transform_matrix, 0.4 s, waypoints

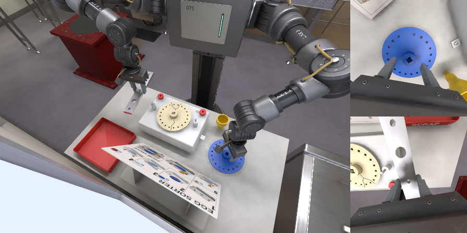R 432 -218 188, 1 0 -100, 7 -100 0, 40. L 539 264 55, 0 0 -100, -80 -60 0, 64. Base. Camera 867 177 787, -49 -24 -84, -36 93 -6
right matrix: 0.998 0.069 0.007 0.432 0.069 -0.998 0.002 -0.218 0.007 -0.002 -1.000 0.188; gripper: 0.040
left matrix: 0.599 -0.800 0.002 0.539 -0.800 -0.599 -0.001 0.264 0.002 -0.001 -1.000 0.055; gripper: 0.064
base: 0.000 0.000 0.000

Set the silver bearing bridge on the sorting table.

right matrix: 0.934 -0.358 0.004 0.420 -0.358 -0.934 0.000 -0.277 0.004 -0.001 -1.000 0.113; gripper: 0.032
left matrix: 0.599 -0.800 0.003 0.539 -0.800 -0.599 0.000 0.264 0.002 -0.002 -1.000 0.055
